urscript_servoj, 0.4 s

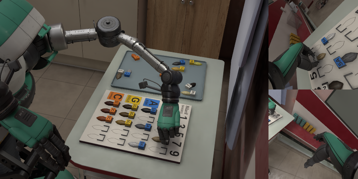R joints 139 82 -71 114 -84 104 -148, 420 -350 329, 0 0 -100, 100 0 0, 96, tips 15 -12 123, 21 106 124, 4 106 125, -13 107 122, -28 104 102. L joints 115 27 -108 65 131 -57 -66, 651 64 32, 13 4 -99, -1 100 4, 9, tips 15 -30 125, 16 -63 125, 7 -45 63, -10 -43 56, -22 -42 51. Torso joints 138. Base. Camera 751 -830 950, -19 76 -62, 97 26 2
servoj([2.4294, 1.4398, -1.2472, 1.9819, -1.4702, 1.8155, -2.5881]) # right
rq_move(0) # right
set_thumb([0.015, -0.012, 0.123]) # right
set_index([0.021, 0.106, 0.124]) # right
set_middle([0.004, 0.106, 0.125]) # right
set_ring([-0.013, 0.107, 0.122]) # right
set_little([-0.028, 0.104, 0.102]) # right
servoj([1.9990, 0.4653, -1.8811, 1.1304, 2.2902, -0.9960, -1.1590]) # left
rq_move(232) # left
set_thumb([0.015, -0.030, 0.125]) # left
set_index([0.016, -0.063, 0.125]) # left
set_middle([0.007, -0.045, 0.063]) # left
set_ring([-0.010, -0.043, 0.056]) # left
set_little([-0.022, -0.042, 0.051]) # left
set_torso([0.138])
set_base([0.000, 0.000, 0.0000])

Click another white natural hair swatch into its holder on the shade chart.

servoj([2.4273, 1.4365, -1.2492, 1.9780, -1.4727, 1.8138, -2.5891]) # right
servoj([1.9301, 0.5004, -1.8276, 1.1170, 2.3286, -0.9769, -1.2319]) # left
rq_move(255) # left
set_thumb([0.018, -0.052, 0.117]) # left
set_index([0.019, -0.042, 0.117]) # left
set_ring([-0.010, -0.042, 0.056]) # left
set_little([-0.021, -0.042, 0.051]) # left
set_base([0.000, 0.000, -0.0006])
